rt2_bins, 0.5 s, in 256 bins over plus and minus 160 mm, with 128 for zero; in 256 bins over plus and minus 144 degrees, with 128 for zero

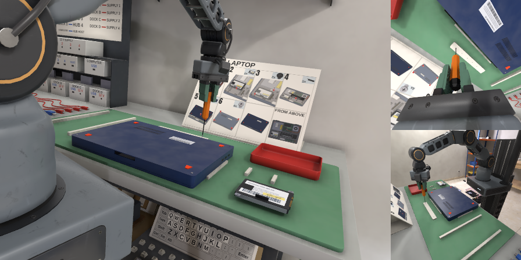R 637 129 146, 0 0 -100, -90 43 0, 18. Base. Camera -5 -317 257, 77 57 -27, 62 -78 12

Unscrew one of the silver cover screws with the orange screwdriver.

0 128 128 125 128 128 128 232 128 128 128
